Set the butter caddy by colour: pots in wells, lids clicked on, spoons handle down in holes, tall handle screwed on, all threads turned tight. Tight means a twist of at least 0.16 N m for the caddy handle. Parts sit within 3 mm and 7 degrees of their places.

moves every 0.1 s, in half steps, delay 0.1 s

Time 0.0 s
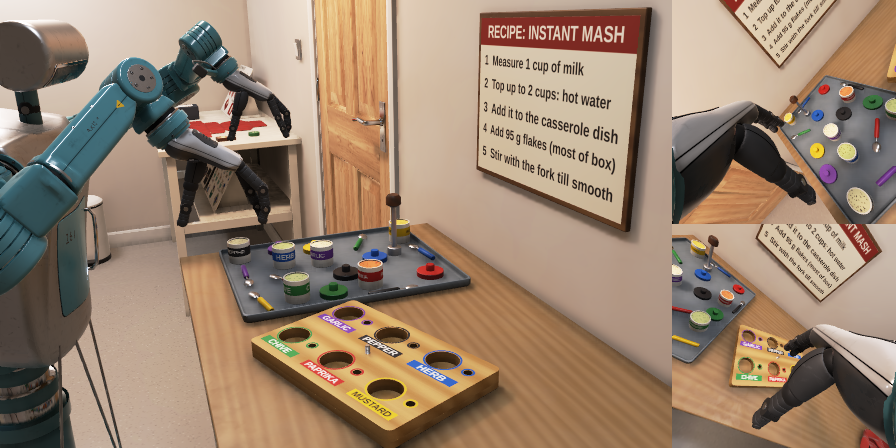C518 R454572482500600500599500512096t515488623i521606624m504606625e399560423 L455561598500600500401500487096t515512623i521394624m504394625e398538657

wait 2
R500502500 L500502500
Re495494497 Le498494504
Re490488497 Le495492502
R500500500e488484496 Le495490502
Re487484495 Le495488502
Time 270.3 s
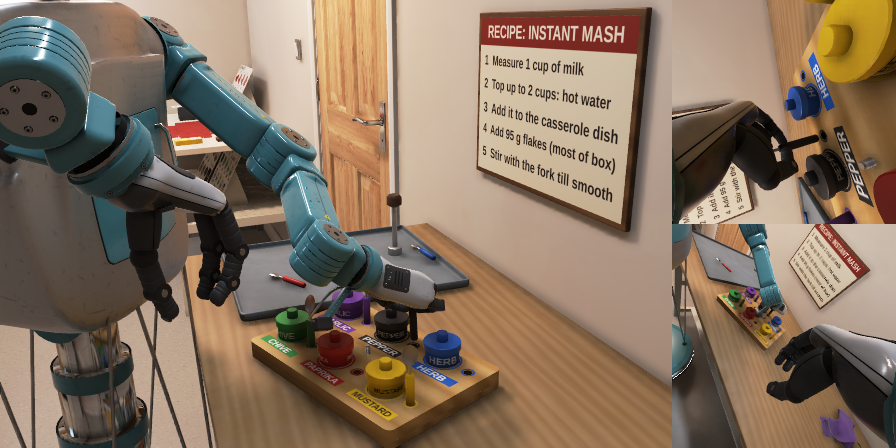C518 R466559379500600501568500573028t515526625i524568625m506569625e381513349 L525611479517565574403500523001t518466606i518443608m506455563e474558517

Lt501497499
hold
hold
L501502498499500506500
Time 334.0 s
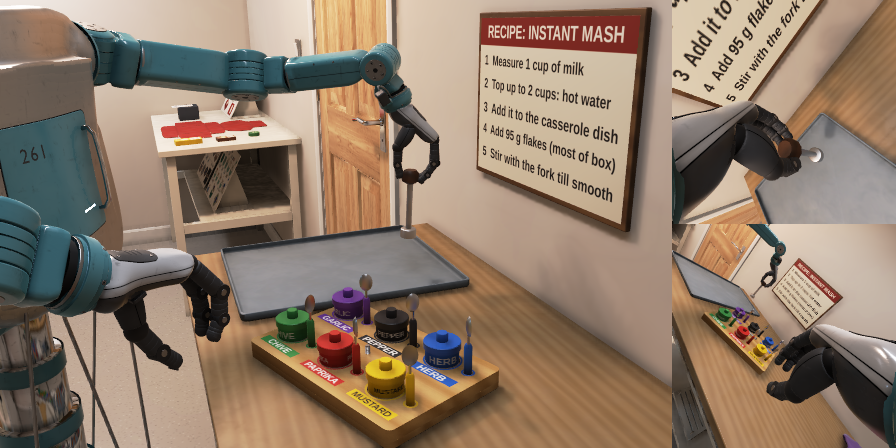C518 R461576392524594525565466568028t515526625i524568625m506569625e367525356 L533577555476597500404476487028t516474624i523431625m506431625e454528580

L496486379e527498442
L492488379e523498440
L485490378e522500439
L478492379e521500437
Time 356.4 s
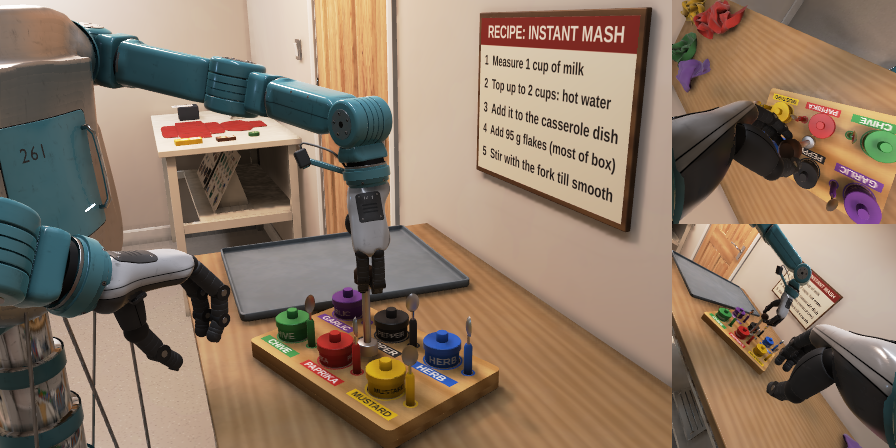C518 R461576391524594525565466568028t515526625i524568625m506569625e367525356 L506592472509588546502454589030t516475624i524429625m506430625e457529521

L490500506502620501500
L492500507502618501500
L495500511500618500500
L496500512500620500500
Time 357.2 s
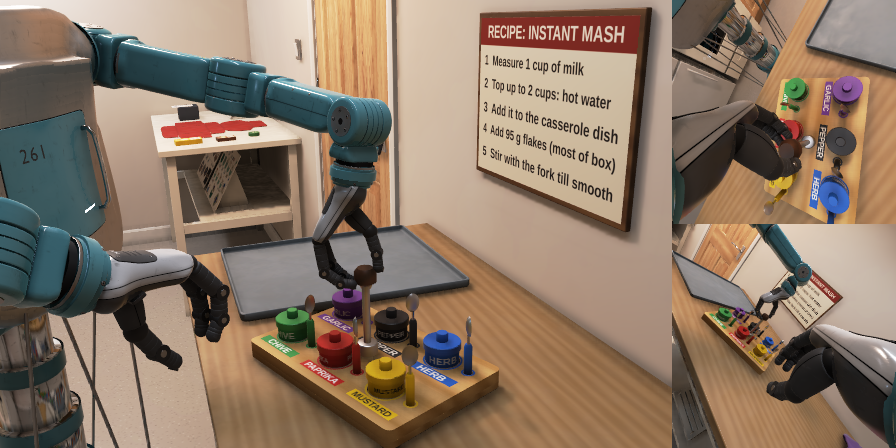C518 R461576391524594525565466568028t515526625i524568625m506569625e367525356 L506593473544588483586453481030t515475624i524429625m506430625e457528522

L505500507500580500500
hold
hold
L500500500500500500500
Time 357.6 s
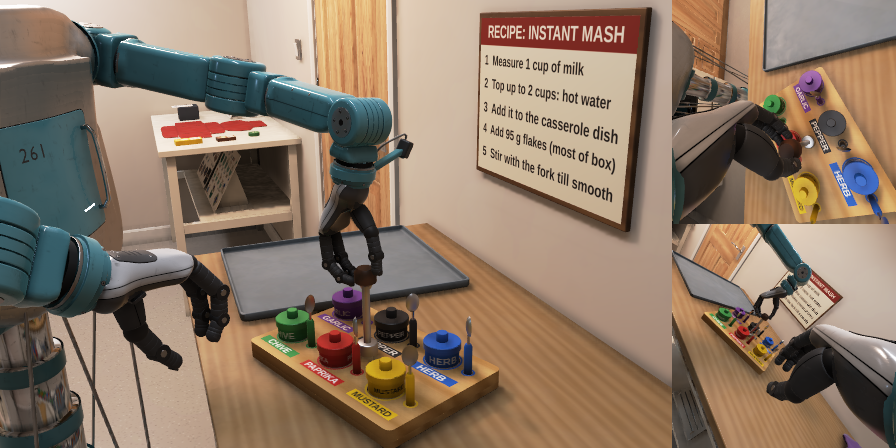C518 R461576391524594525565466568028t515526625i524568625m506569625e367525356 L506593473535588468575453453030t515475624i524430625m506430625e457528522

hold
Lt500488497i499506499m500506499
Lt500495499i500503499m500502499
Lt500501500i500499500m500499500
Lt500501500i500499500
Lt500501500i500498500m500498500
Lt500502500i500498500m500498500
Lt500503500i500497500m500497500
Li500499500m500498500
L500500500500498500500t500502500m500499500
L499500497500462500500
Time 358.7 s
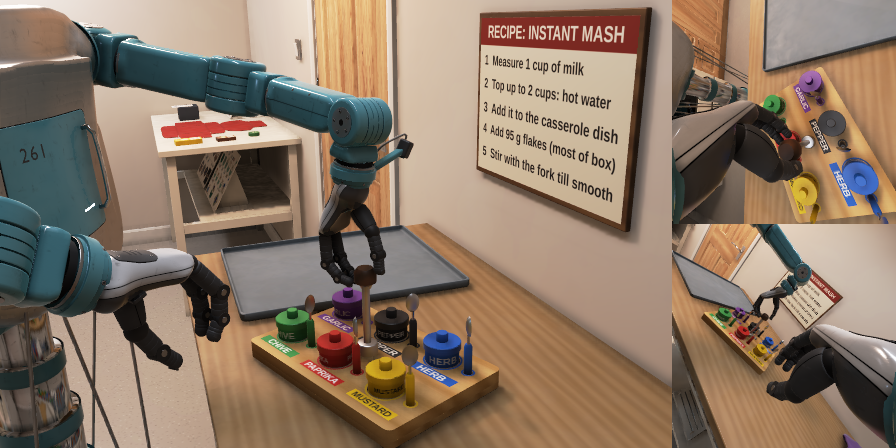C518 R461576392524594525565466568028t515526625i524568625m506569625e367525356 L506592473536588470576453455039t515480624i524426625m506426625e457528522

L496502494500416500500t500501500
L496502491500390500500
L498500490500382500500
L500500491500382500500e501500498
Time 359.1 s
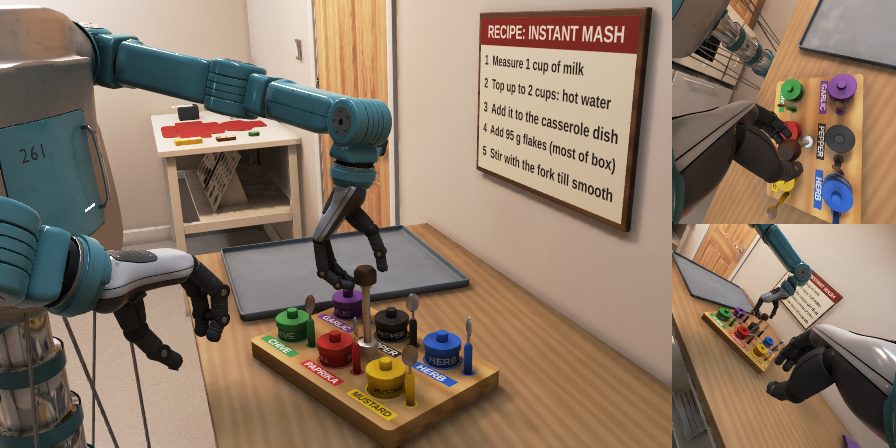C518 R461576392524594525565466568028t515526625i524568625m506569625e367525356 L506593473547588500587453514039t515480624i524426625m506426625e457529521

L502500492500382500500e503498499
L505500491500382500500e501496498
L506500492500382500500
L507500495500382500500
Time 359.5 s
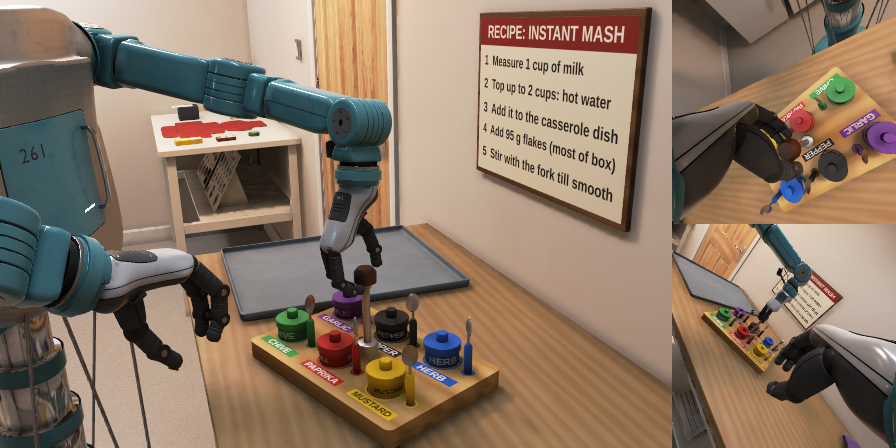C518 R461576392524594525565466568028t515526625i524568625m506569625e367525356 L506593472531588536546453575039t515480624i524426625m506426625e456529521

L508500497498384499500
L510500498498384499500
L510500498498382499500
L509500500500382500500
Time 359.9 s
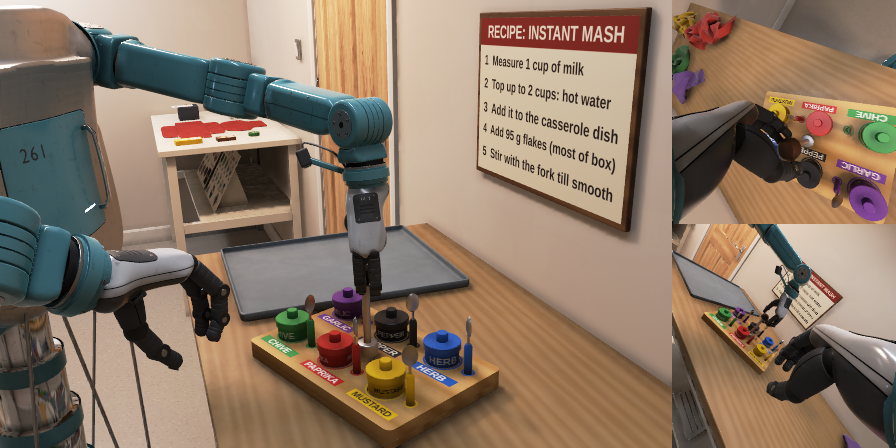C518 R461576392524594525565466568028t515526625i524568625m506569625e367525356 L507593472493588547473453584039t515480624i524426625m506426625e456529521

L509500505500382500500e502492501
L506500505498382499500e504494504
L506500505498382499500e503496504
L505500507500382500500
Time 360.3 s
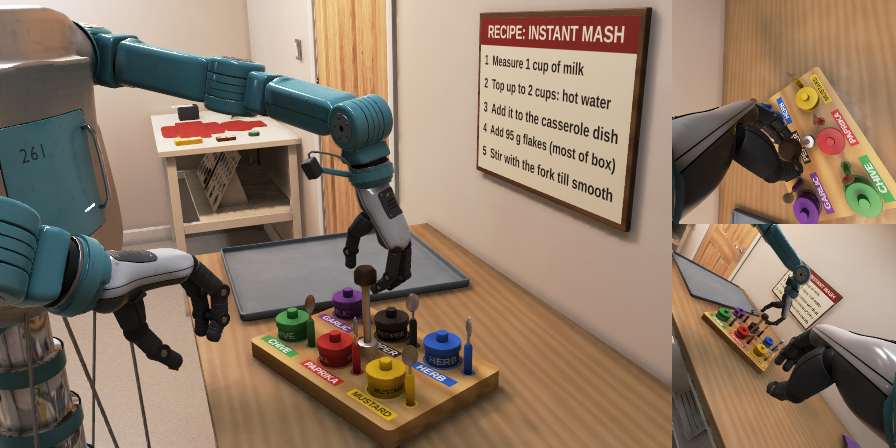C518 R461576392524594525565466568028t515526625i524568625m506569625e367525356 L507593473457588520415453525039t515480624i524426625m506426625e457528521

L504500509500382500500
L500500509500382500500
L497500510500384500500
L497500510501384498500
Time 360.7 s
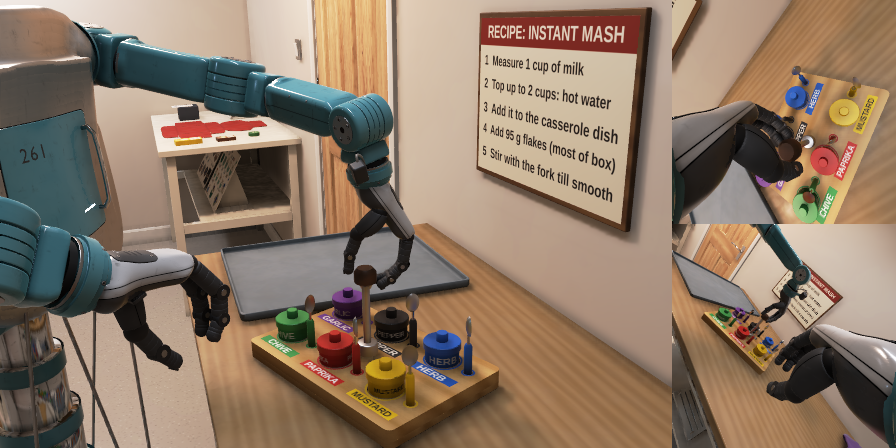C518 R461576392524594525565466568028t515526625i524568625m506569625e367525356 L507593473455588486421453460039t515480624i524426625m506426625e457528521

L496500507501386498500t500499500i500501500m500501500e500498500
L496500504500420500500t500493500i500507500m500507500
L499500502500466500500t500495500i500505500m500505500
Lt500495500i499502500m500502500
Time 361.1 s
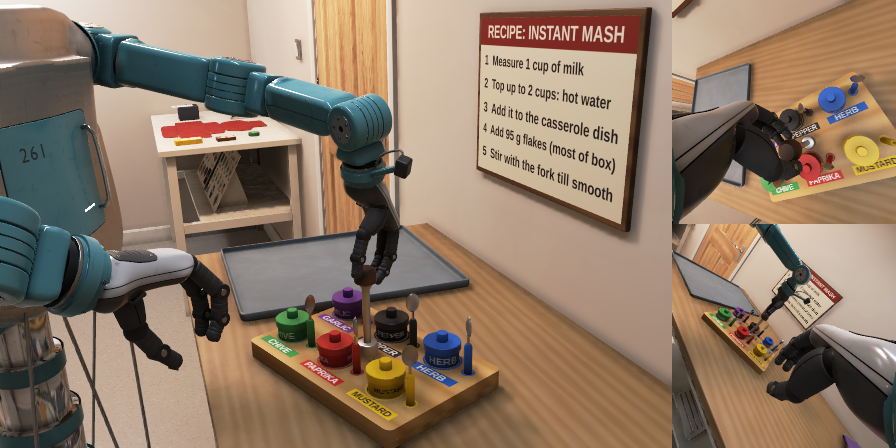C518 R461576392524594525565466568028t515526625i524568625m506569625e367525356 L507593473470588464455454424032t515477624i524430625m506430625e457528522

Lt501490498i499503499m500502499
L498500499t502484496i499506498m500505498
L500500500500504500500
L503500499500538500500t502485497i499508499m500508498
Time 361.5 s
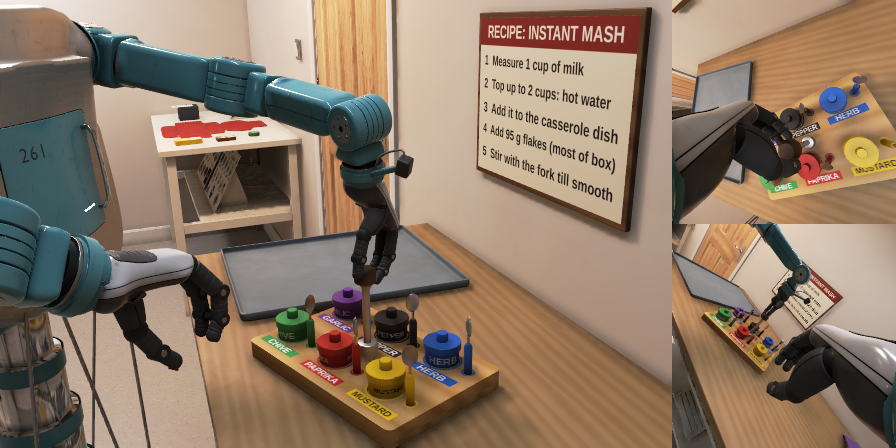C518 R461576391524594525565466568028t515526625i524568625m506569625e367525356 L507593473469588465452453426030t515475624i524430625m506430625e457528522

L505500494500584500500
L505500491500610500500m500507498
L503500490500618500500t500485496i499508498
L501502489500618500500
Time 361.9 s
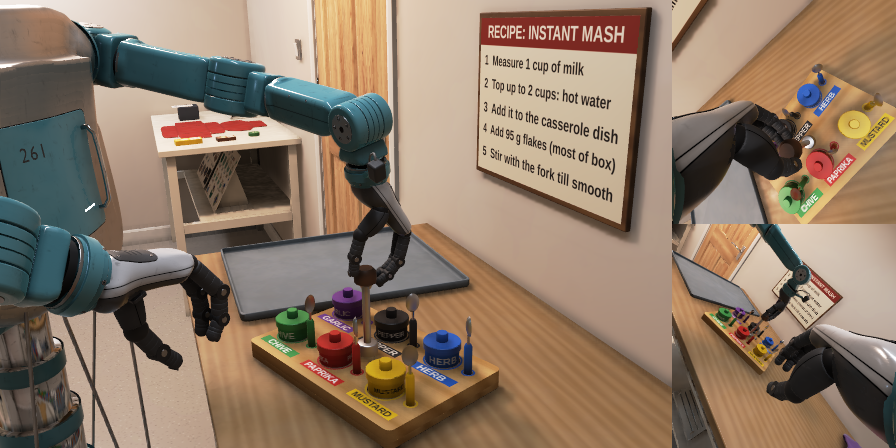C518 R461576392524594525565466568028t515526625i524568625m506569625e367525356 L507593473454588493416453473030t516475624i524430626m506431625e457528521

L498502490500618500500
L496500491500618500500
L495500493500618500500e503498504
L492502494500618500500e504498502
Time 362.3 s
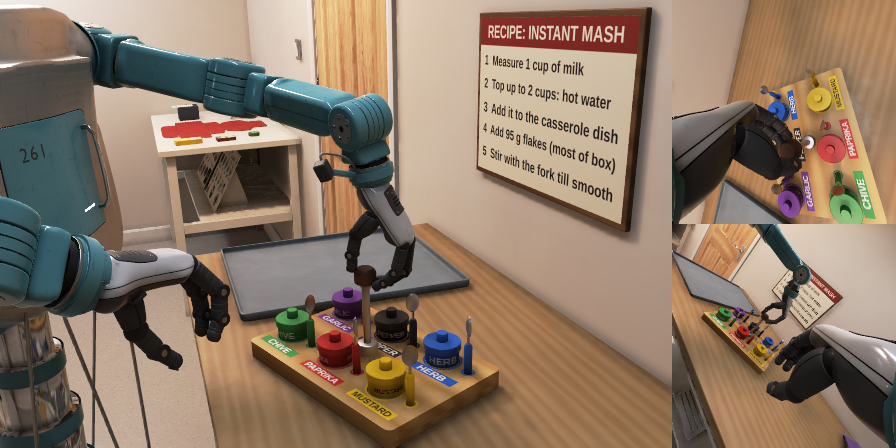C518 R461576392524594525565466568028t515526625i524568625m506569625e367525356 L507593472465588531424454546030t516475624i524430625m506430625e457528521

L491500495500618500500e502500501
L490500497500618500500e502504501
L491500500500618500500e502502501
L490500502502618501500
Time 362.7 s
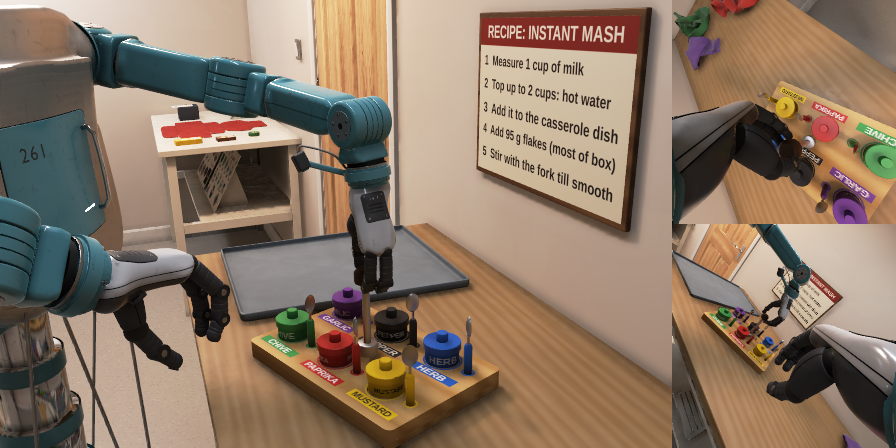C518 R461576391524594525565466568028t515526625i524568625m506569625e367525356 L506593472501588547486454588030t516475624i524430625m506430625e457528521

L491500504502616501500
L492500507502616501500t499486496
L493500510500618500500
L495500511500618500500
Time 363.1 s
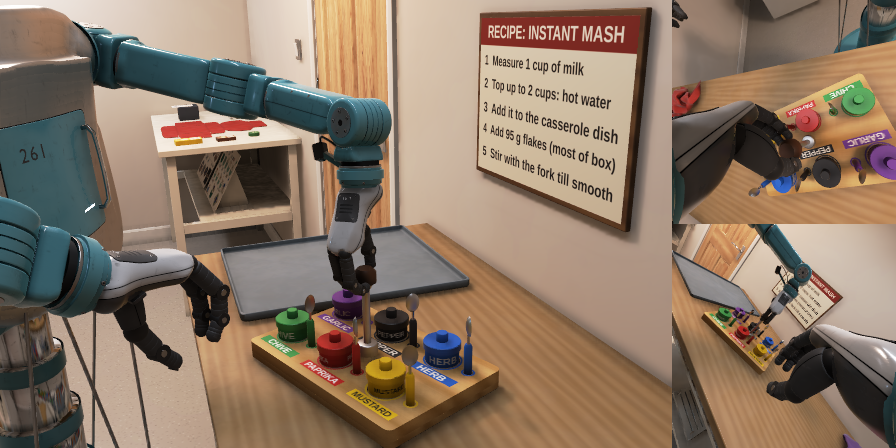C518 R461576391524594525565466568028t515526625i524568625m506569625e367525356 L506593472536588530557453568030t515474624i524430625m506430625e457529522

L497500510502618501500
L499500511502618501500
L501500512502618501500e499490497
L504500511501618498500e504490502
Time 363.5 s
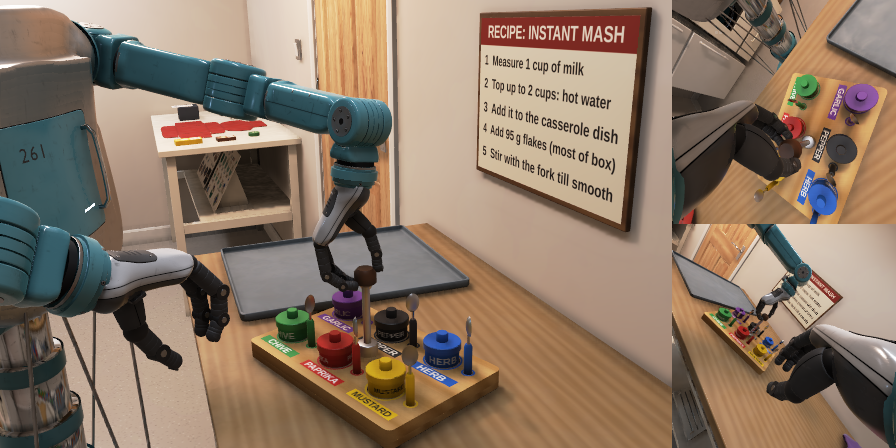C518 R461576391524594525565466568028t515526625i524568625m506569625e367525356 L506593473546588492589454500030t515475624i524430625m506430625e457529521

L504500509501614498500e502492501
L504500506500578500500
L504500502500534500500
hold
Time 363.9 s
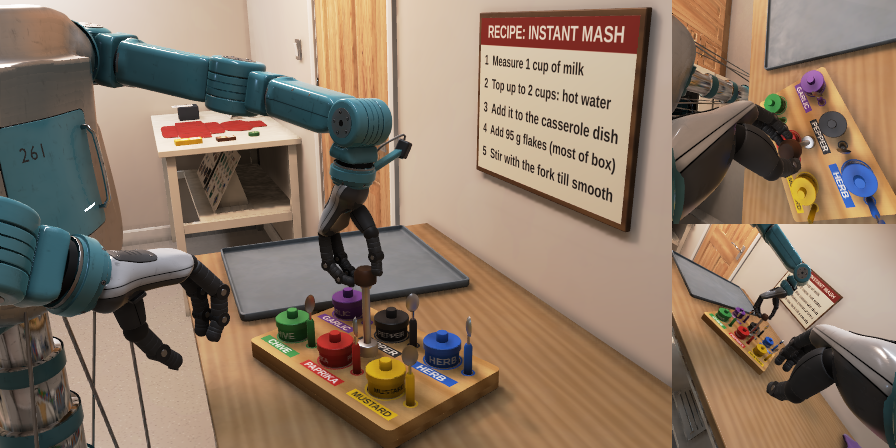C518 R461576391524594525565466568028t515526625i524568625m506569625e367525356 L506593473535588468575454453030t515475624i524430625m506430625e457528521

hold
Lt500488497i499507498m500506498
Lt500495499i500503499m500503499
Lt500501500i500499500m500499500
Lt500501500i500499500m500499500
L500500500t500502500i500498500m500498500
Lt500502500i500498500m500498500
Lt500503500i500498500m500497500
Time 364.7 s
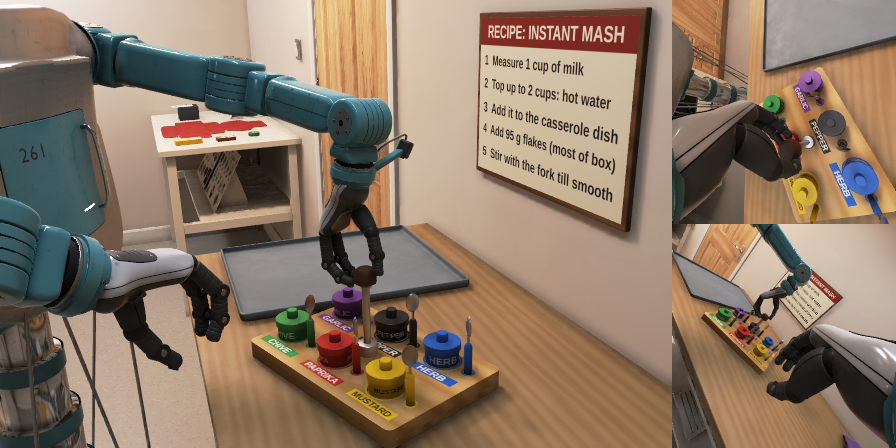C518 R461576392524594525565466568028t515526625i524568625m506569625e367525356 L506593473535588468575453453034t515477624i524427625m506428625e457528522

Lm500498500
L500500500500496500500t500502500m500499500
L497500496500462500500
L496502494500418500500
L496502491500394500500t501501500
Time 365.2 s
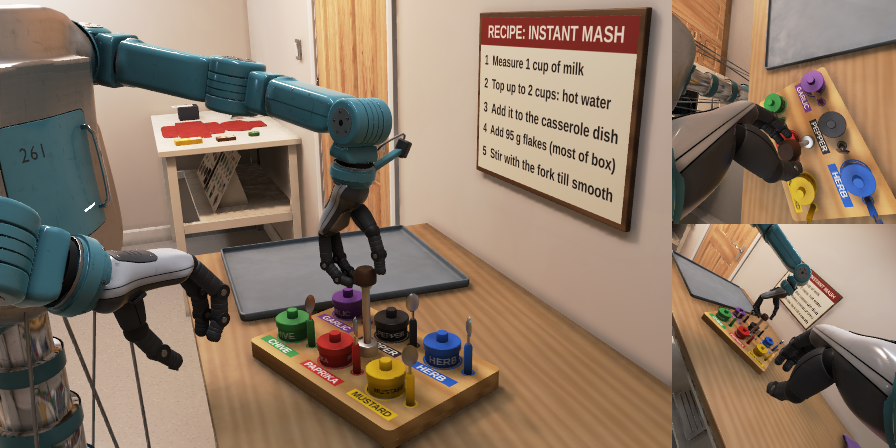C518 R461576392524594525565466568028t515526625i524568625m506569625e367525356 L506593473541588476582453468039t515480624i524426625m506425625e457528522

L498500490500386500500
L500500491500386500500
L502500492500386500500e502498501
L504500493500386500500e502496501
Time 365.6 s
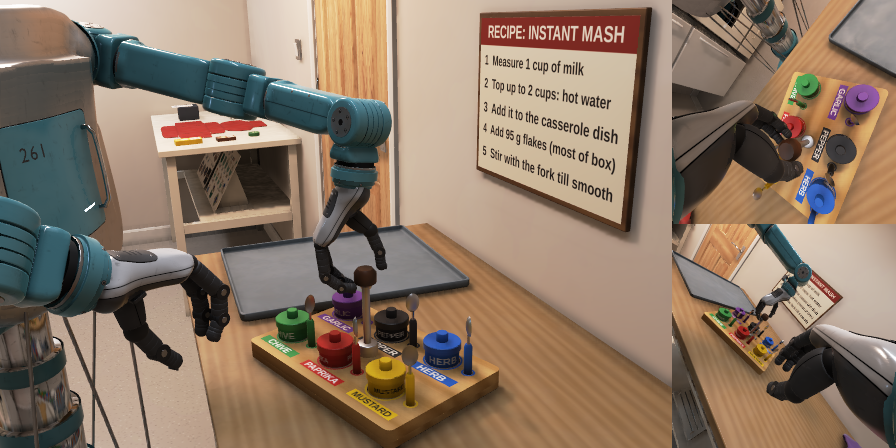C518 R461576392524594525565466568028t515526625i524568625m506569625e367525356 L506593473545588514580453538040t515480624i524426625m506425625e456529521

L505500494500386500500e502498501
L507500495497386501500
L509500496498386499500
L508500497500386500500
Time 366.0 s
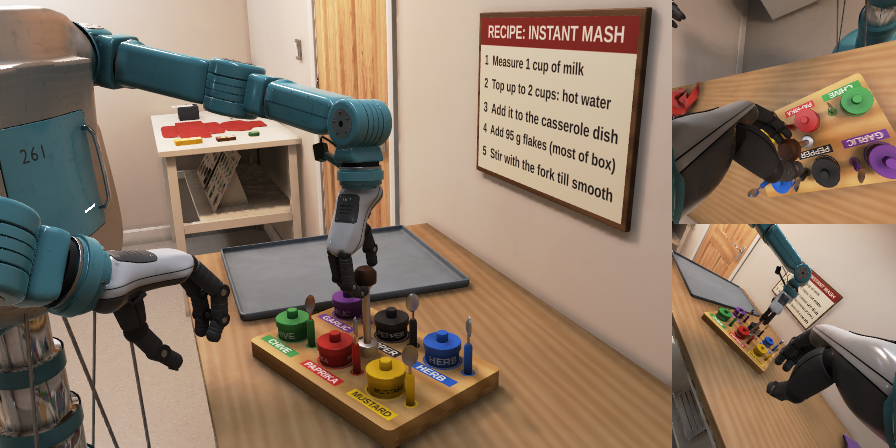C518 R461576391524594525565466568028t515526625i524568625m506569625e367525356 L506593472520588543525453585040t515480624i524426625m506425625e457529521

L508500497500386500500
L509500500498384499500
L510500503498384499500e503494504
L509502505500386500500e498490499
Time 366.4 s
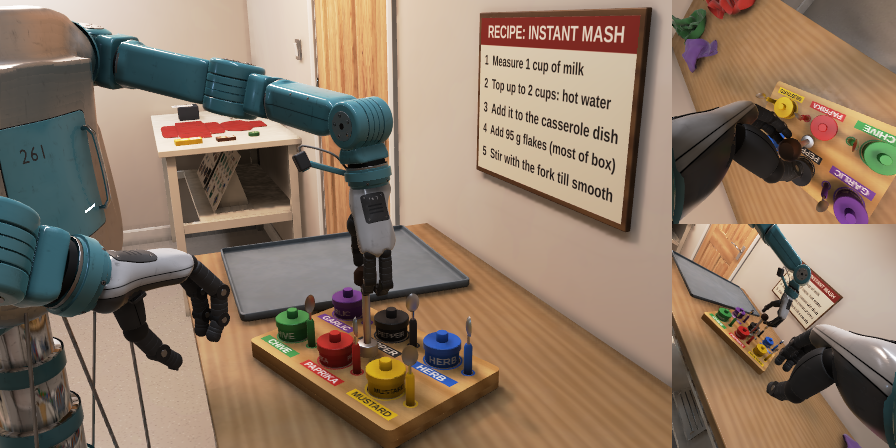C518 R461576391524594525565466568028t515526625i524568625m506569625e367525356 L507593472477588541445453569040t515480624i524426625m506425625e457529521

L506500505500386500500
L505500507500386500500
L504500509500386500500
L503500508500386500500
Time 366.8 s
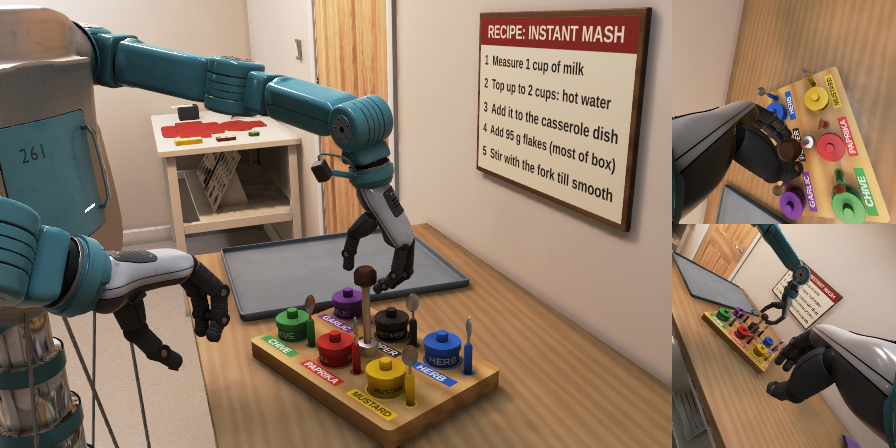C518 R461576391524594525565466568028t515526625i524568625m506569625e367525356 L507593473455588515413453515040t515480624i524426625m506425625e457528521

L499500506501386498500
L496500507501386498500
L495500509500388500500t500499500i499501500m501501500e501498503
L498500508500422500500t500493500i499507500m501507500
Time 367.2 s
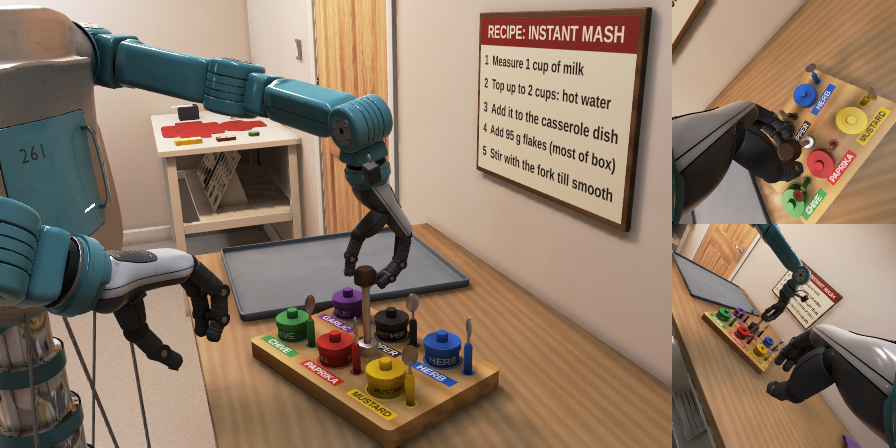C518 R461576391524594525565466568028t515526625i524568625m506569625e367525356 L507593473461588473436453439039t515480624i524426625m506426625e457528521

Lt500492500i500508500m500508500
L500500500500494500500t500493499i500503499m500503499
Lt501481495i499507498m499506497
Lt503469489i498514496m499512495
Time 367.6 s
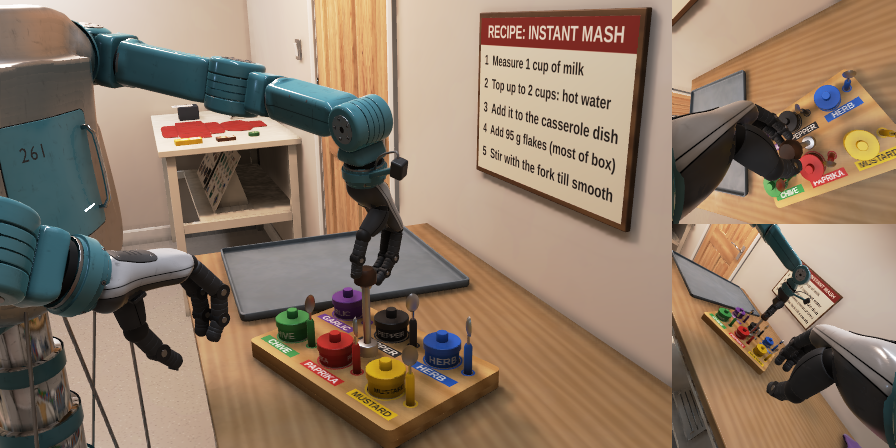C518 R461576392524594525565466568028t515526625i524568625m506569625e367525356 L507593473466588468446453430030t515475624i524430625m506430625e457528521

L500500500500504500500t504467487i498516495m499514494
L502500496500540500500t504467487i498518495m500516494
L504502493500586500500
L505502491500614500500i497519495
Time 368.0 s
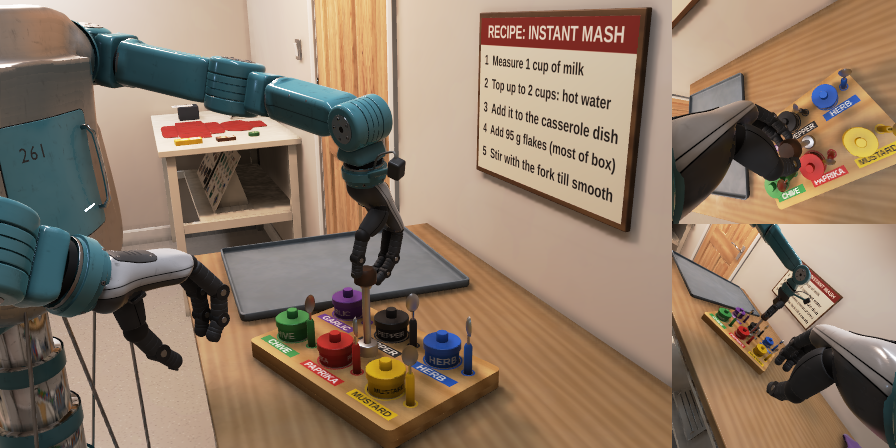C518 R461576392524594525565466568028t515526625i524568625m506569625e367525356 L507593473460588475433453442028t515474624i524430625m506431624e457528521

L503502490500620500500
L498502490500622500500
L496502491500622500500
L495502493500620500500e504498502
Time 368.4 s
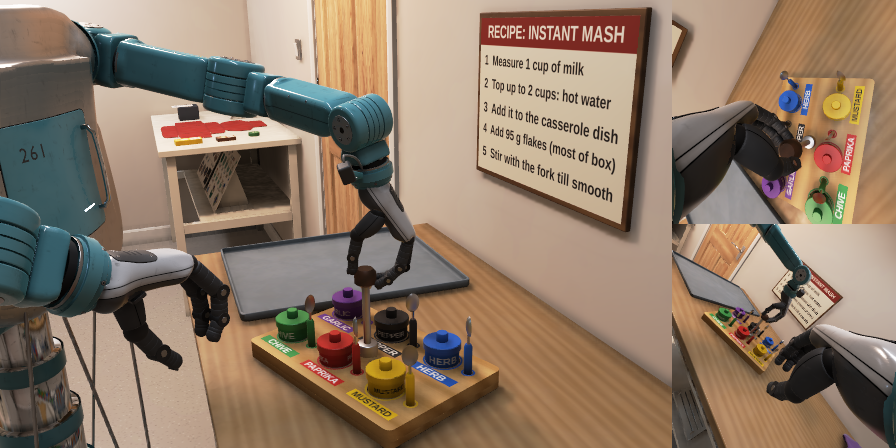C518 R461576391524594525565466568028t515526625i524568625m506569625e367525356 L507593472456588516413454515028t516474624i524430625m506432624e456528521

L492502494499620502500e502496501
L491502495499622502500
L490502497502622501500
L489502499502620501500
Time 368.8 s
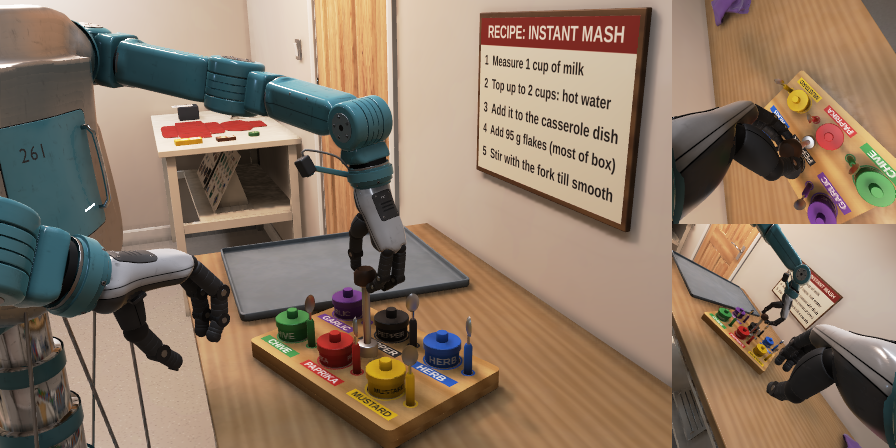C518 R461576392524594525565466568028t515526625i524568625m506569625e367525356 L507593472489588546465454581028t516474624i524430625m506432624e456528521

L490502502502620501500
L491502504500620500500
L492500507500622500500
L493500510502622501500
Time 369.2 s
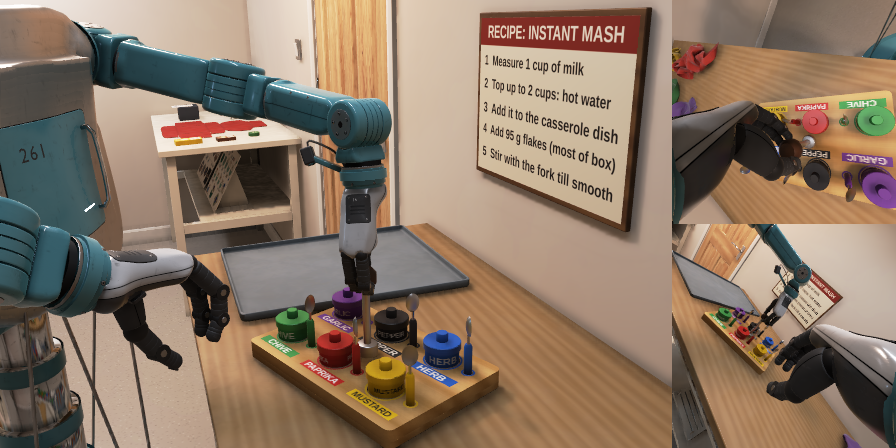C518 R461576391524594525565466568028t515526625i524568625m506569625e367525356 L506593472524588540531454583028t516474624i524430625m506432624e456530521

L495502511502620501500e501494498
L496502512502620501500
L499500511502620501500
L502500510500602500500
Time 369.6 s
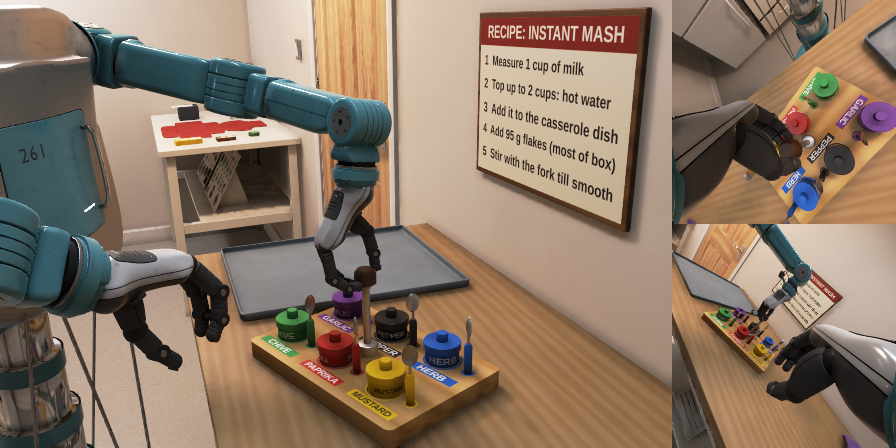C518 R461576391524594525565466568028t515526625i524568625m506569625e367525356 L506593472546588507584454528028t517474624i523430625m506432624e456529521

L502502510501578498500t500467487i498519494m500513496
L504502511501566498500
L504502509503562499500t496467487i499520494m500511496
L505502507503542499500
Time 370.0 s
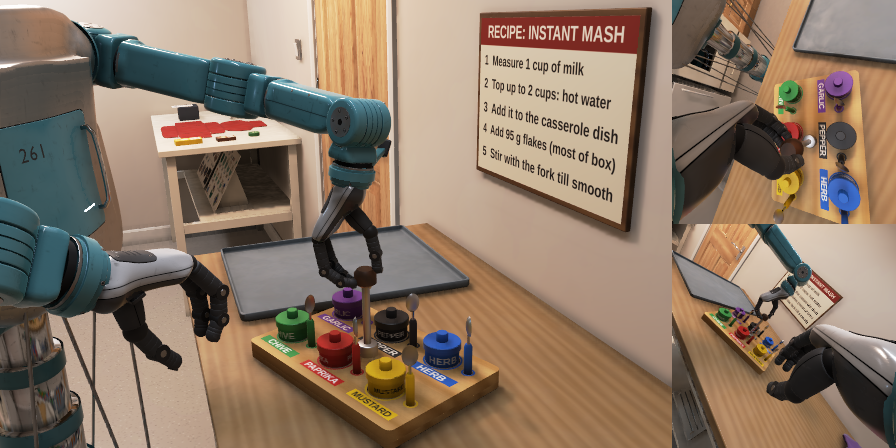C518 R461576391524594525565466568028t515526625i524568625m506569625e367525356 L505593472543588480586454478026t523473624i522429625m506434625e457529521

L505502507503518499500t491468487
hold
L503504504501502498500t490468487
hold
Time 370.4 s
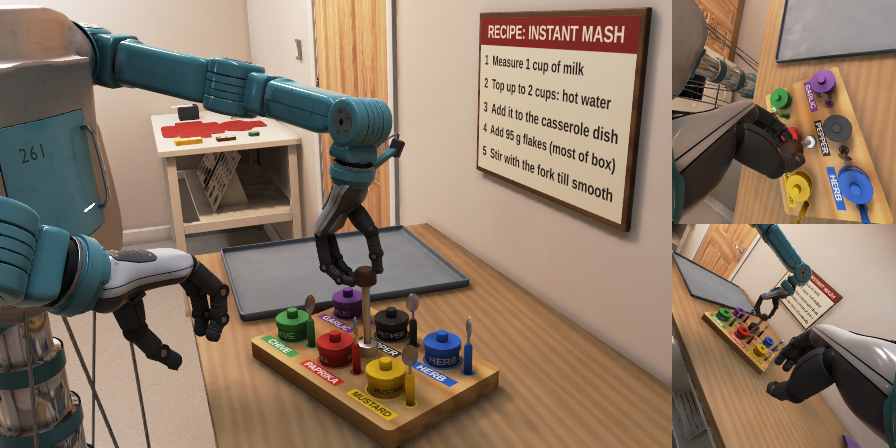C518 R461576391524594525565466568028t515526625i524568625m506569625e367525356 L505592473539589475582454467025t523472624i523431625m505434625e457529521

L504504502t489469487
hold
Lt488469487i499518494
Lt490473490i499515496m501510496
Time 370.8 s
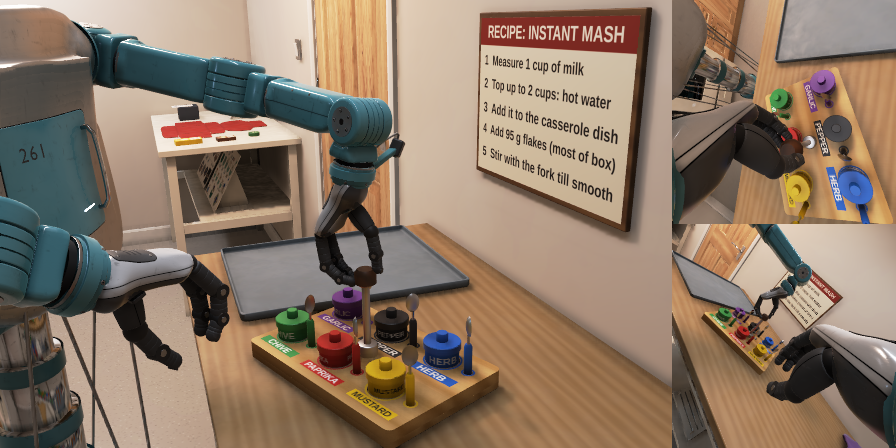C518 R461576392524594525564466568028t515526625i524568625m506569625e367525356 L506592473539589475582454467026t522473624i523431625m505433625e457529521

Lt495489497i499506499m501504499
Lt501500500i499499500m500499500
Lt500501500i500499500
Lt500501500i500498500m500498500
Lt499502500i500498500m500498500
Lt499504500i500496500m500496500
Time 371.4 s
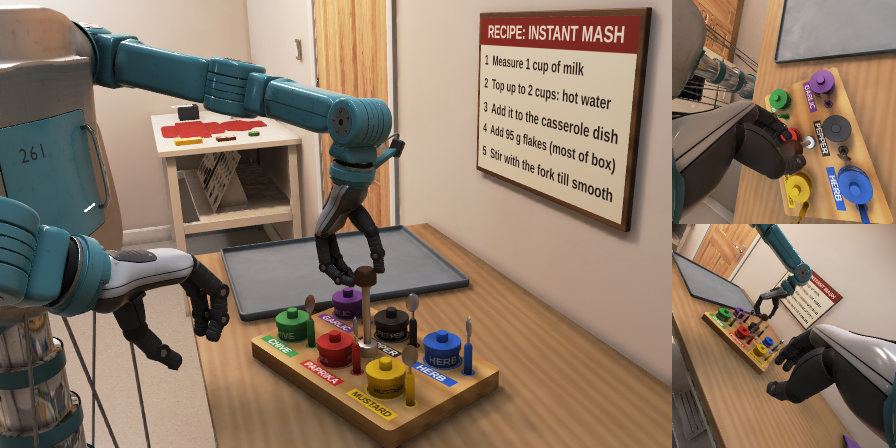C518 R461576392524594525565466568028t515526625i524568625m506569625e367525356 L506593473540588475582454466031t523476624i523428625m505431625e457529521

Lt495509500i500492500m501492500
Lt494507500i500494500m501491500
Lt495504500i500499500m501495500
Lm501500500
